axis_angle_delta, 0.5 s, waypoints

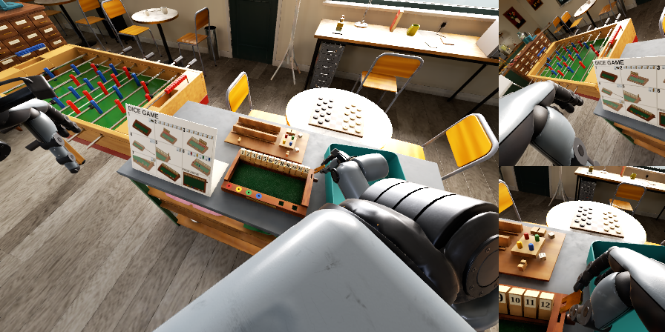R 285 -521 124, 36 24 -90, 38 -92 -10, 8, tips 16 30 123, 25 64 125, 6 45 63, -14 43 56. L 514 124 438, 0 0 -100, -100 0 0, 96, tips 17 13 122, 29 -106 123, 6 -107 125, -18 -107 121. Base. Head -34 54. Camera 108 -40 707, 49 -33 -81, -56 -83 0

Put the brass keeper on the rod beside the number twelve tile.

right position: -0.1 0.3 -2.5; rotation: 0.73 -0.69 0.00 3.0; gripper: 0.0; thumb: 0.4 1.7 -0.5; index: -0.1 -1.7 -0.6; middle: 0.0 0.0 0.0; ring: 0.0 0.0 0.0
left position: 0.2 0.0 -0.1; rotation: 0.62 0.53 0.58 0.1
base: 0.0 0.0 0.0
